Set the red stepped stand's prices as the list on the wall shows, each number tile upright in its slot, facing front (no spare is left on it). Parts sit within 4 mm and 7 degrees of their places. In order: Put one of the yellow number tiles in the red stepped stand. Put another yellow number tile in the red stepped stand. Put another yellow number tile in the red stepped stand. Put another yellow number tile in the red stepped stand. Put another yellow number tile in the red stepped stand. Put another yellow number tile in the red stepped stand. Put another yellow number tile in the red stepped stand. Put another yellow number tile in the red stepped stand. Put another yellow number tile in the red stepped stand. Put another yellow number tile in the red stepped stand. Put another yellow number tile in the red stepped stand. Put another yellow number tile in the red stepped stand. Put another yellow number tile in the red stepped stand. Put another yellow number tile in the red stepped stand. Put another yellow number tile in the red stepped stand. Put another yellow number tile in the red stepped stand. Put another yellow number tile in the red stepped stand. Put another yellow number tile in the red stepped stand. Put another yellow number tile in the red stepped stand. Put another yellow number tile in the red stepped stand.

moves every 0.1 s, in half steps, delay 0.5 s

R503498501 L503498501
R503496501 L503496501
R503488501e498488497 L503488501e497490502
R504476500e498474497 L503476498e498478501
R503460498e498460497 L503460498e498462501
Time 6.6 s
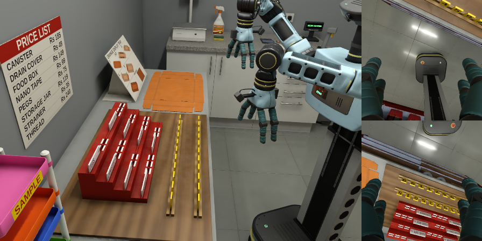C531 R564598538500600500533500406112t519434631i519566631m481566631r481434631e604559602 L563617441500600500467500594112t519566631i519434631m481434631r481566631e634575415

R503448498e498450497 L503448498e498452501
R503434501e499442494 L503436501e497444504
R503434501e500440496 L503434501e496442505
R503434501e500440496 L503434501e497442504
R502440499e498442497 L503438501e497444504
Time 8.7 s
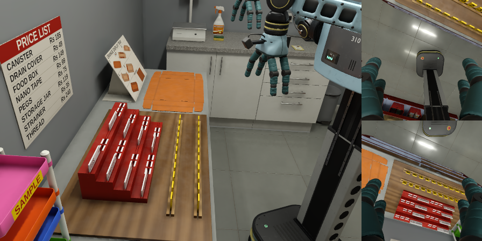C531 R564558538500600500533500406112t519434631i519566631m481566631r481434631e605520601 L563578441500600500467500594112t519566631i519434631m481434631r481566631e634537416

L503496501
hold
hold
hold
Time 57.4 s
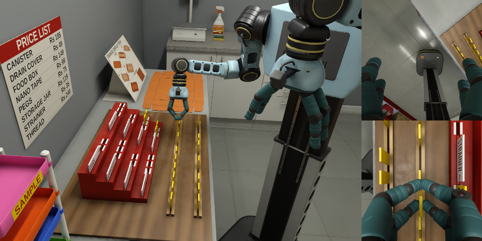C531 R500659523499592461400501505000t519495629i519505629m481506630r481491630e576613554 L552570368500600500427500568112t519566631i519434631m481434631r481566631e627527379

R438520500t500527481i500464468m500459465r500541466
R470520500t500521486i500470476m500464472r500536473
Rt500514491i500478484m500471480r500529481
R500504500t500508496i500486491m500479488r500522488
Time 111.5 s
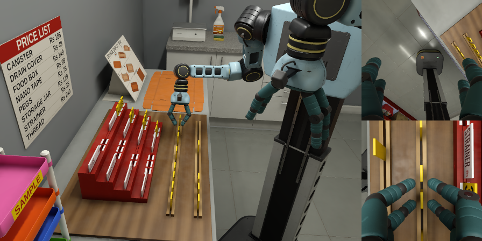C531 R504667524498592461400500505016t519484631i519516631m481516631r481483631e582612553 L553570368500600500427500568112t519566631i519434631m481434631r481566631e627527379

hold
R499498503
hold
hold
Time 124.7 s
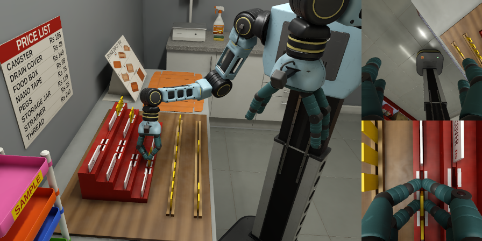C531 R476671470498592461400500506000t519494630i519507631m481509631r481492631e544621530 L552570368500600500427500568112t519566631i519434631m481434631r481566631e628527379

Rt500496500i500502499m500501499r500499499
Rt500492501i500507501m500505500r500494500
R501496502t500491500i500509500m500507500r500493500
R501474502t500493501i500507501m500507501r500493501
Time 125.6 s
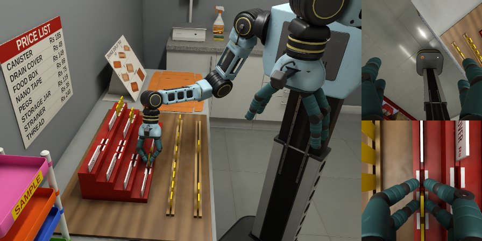C531 R476673470498592461400500506008t519487631i519512631m481512631r481488631e544621529 L552570368500600500427500568112t519566631i519434631m481434631r481566631e627527379

R598486558
R608518563
R606544563502500499500
R595560557
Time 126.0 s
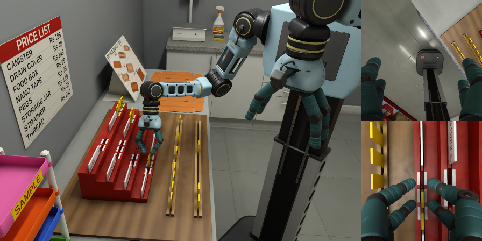C531 R476662470498592461400500506015t519484631i519516631m481516631r481484631e543620531 L552570368500600500427500568112t519566631i519434631m481434631r481566631e628527379

R568566540
R538562523
R516544509
hold
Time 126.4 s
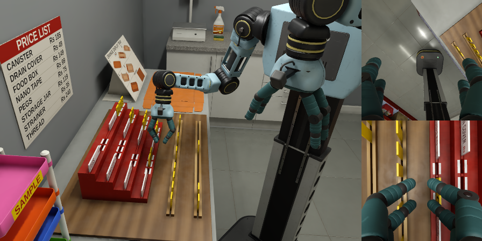C531 R489657478497592460400499506015t519484631i519516631m481516631r481484631e555621540 L552570368500600500427500568112t519566631i519434631m481434631r481566631e627527379

hold
hold
hold
R503516501t500506500i500495500m500496500r500504500
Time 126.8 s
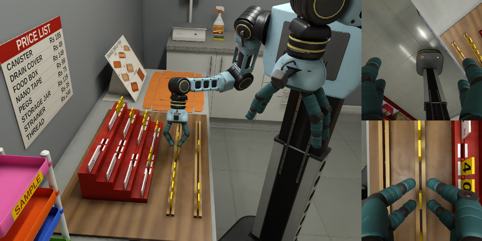C531 R502667485497592461400500506015t519484631i519516631m481516631r481484631e569619545 L553570368500600500427500568112t519566631i519434631m481434631r481566631e627527379

R503532501
R503532501t500506500i500495500m500496500r500504500
R503522501t500506499i500495500m500496500r500504500
Rt500506500i500495500m500496500r500504500
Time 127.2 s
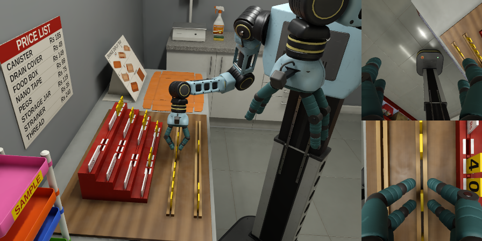C531 R502670485498592461400500506015t519484631i519516631m481516631r481484631e570619545 L552570368500600500427500568112t519566631i519434631m481434631r481566631e627527379

Rt500505500i500495500m500496500r500504500
Ri500495500m500496500r500504500
Rm500495500r500505500
Rt500504498i500495497m500497498r500503498
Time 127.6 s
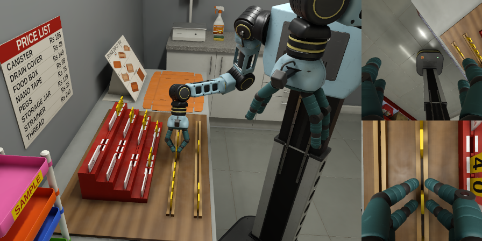C531 R502673485498592461400500506006t519489631i519511631m481513631r481487631e570619545 L552570368500600500427500568112t519566631i519434631m481434631r481566631e627527379

Rt500505498i500494497m500496498r500504498
R500498500i500495497
R500494500t500504498m500496498
R500476500
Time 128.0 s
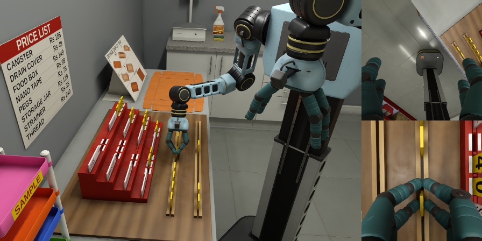C531 R502675485498592461400500506000t519494632i519508632m481510631r481490631e570619545 L552570368500600500427500568112t519566631i519434631m481434631r481566631e627527379

R496454497
R478434478t500503498
R457422455
R436422435i500495498
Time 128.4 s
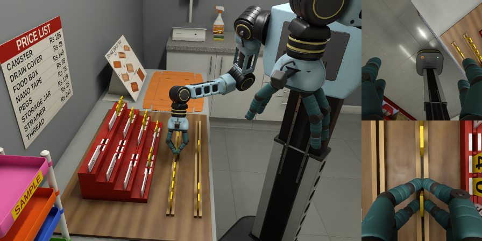C531 R502675485498592461400500506000t519495631i519507631m481509631r481491631e570619545 L552570368500600500427500568112t519566631i519434631m481434631r481566631e627527379

R424426425t500503499
R418432422i500496498
R417438420t500502499
R420460421
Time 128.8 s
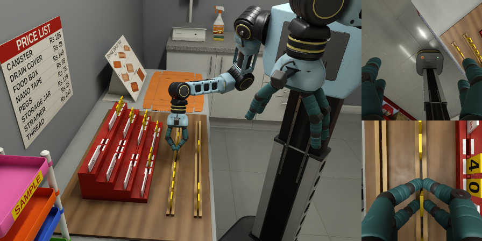C531 R501669484498592461400500506000t519495631i519507631m481509631r481491631e568619545 L553570368500600500427500568112t519566631i519434631m481434631r481566631e627527379

R427490426
R447538445
R471576468
R490588487
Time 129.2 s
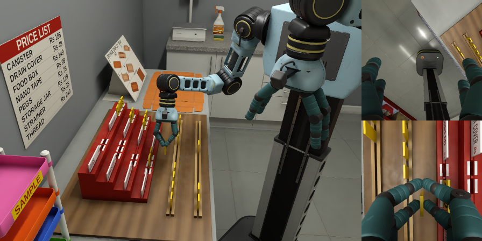C531 R489657473498592461400500506000t519495631i519507631m481509631r481491631e553621536 L552570368500600500427500568112t519566631i519434631m481434631r481566631e627527379

R501576497
R504550503
R504526503
hold
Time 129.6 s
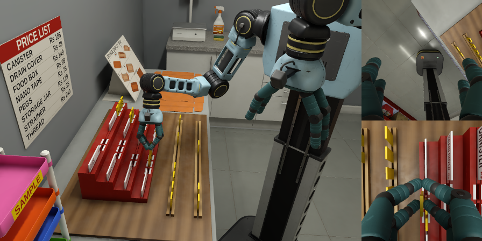C531 R477654461498592462400501506000t519494631i519507631m481509631r481491631e539620526 L552570368500600500427500568112t519566631i519434631m481434631r481566631e628527379

hold
Ri500497498
hold
Rt500502499
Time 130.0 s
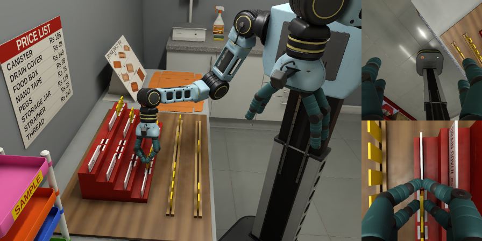C531 R475667459498592461400500506000t519494631i519507631m481509631r481491631e540620524 L552570368500600500427500568112t519566631i519434631m481434631r481566631e628527379

R505500502
hold
R504502500
R503508501
R503518501
R503522501
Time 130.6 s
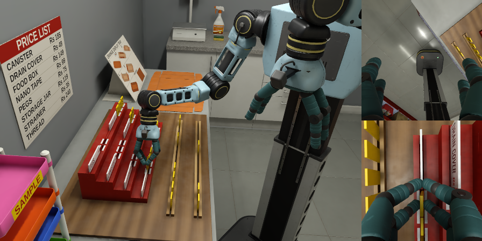C531 R475668459498592461400500506000t519495631i519508630m481509631r481491631e540620524 L552570368500600500427500568112t519566631i519434631m481434631r481566631e628527379

R503524501
R503518501
hold
hold
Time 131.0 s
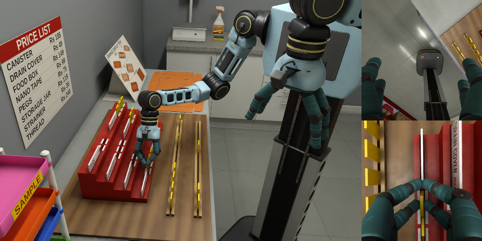C531 R476669459498592461400500506000t519495631i519508630m481509631r481491631e540621524 L552570368500600500427500568112t519566631i519434631m481434631r481566631e628527379

hold
hold
R501500502t500500499i500498499m500497499r500503498
Rt500495500i500503500m500501500r500499499
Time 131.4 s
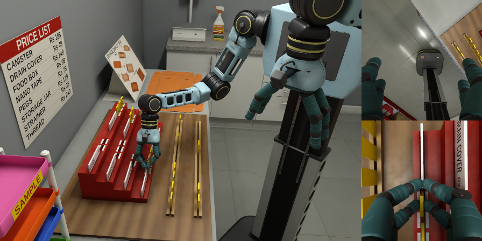C531 R476673459498592461400500506000t519495631i519508630m481509631r481491631e541621523 L552570368500600500427500568112t519566631i519434631m481434631r481566631e628527379

Rt500489500i500509500m500506500r500494500
R503494501t500489501i500510501m500507501r500493501
R503474501
R502448499
R506416494t500499500i500501500m500502500
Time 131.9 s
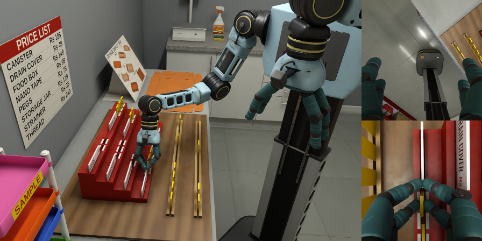C531 R476673459498592461400500506000t519494631i519508630m481509631r481491631e541621523 L552570368500600500427500568112t519566631i519434631m481434631r481566631e628527379

R514396481
R532412450499498498500t500501500
R549446420
R564482396i500499500
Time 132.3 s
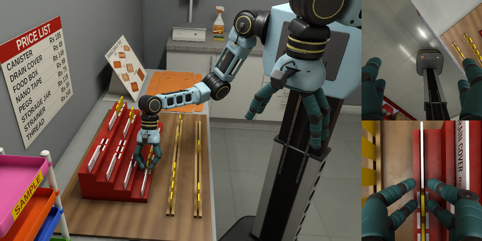C531 R476671459498592461400500506017t519483631i519517631m481515631r481485631e541621524 L552570368500600500427500568112t519566631i519434631m481434631r481566631e628527379

R570506388
R573518384
R573524384
R570534391498500501500
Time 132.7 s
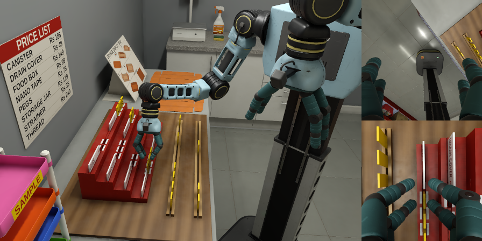C531 R477659456498592461400500506018t519483631i519517631m481516631r481484631e540620523 L552570368500600500427500568112t519566631i519434631m481434631r481566631e628527379

R564542401
R546552431
R527554462
R512540489
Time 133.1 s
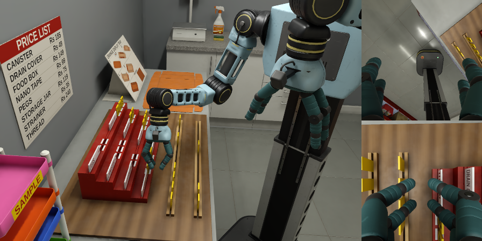C531 R487658439499592461400501505017t519483631i519516631m481516631r481484631e542621514 L552570368500600500427500568112t519566631i519434631m481434631r481566631e627527379

hold
hold
hold
R501500502
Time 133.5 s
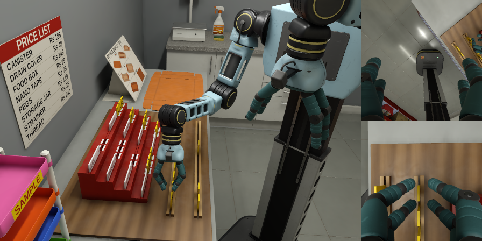C531 R497664422498592461400500505016t519483631i519516631m481516631r481484631e545621504 L553570368500600500427500568112t519566631i519434631m481434631r481566631e628527379

hold
R501510502t500505500i500495500m500495500r500506500
R499526503
R499534503t500505500i500495500m500495500
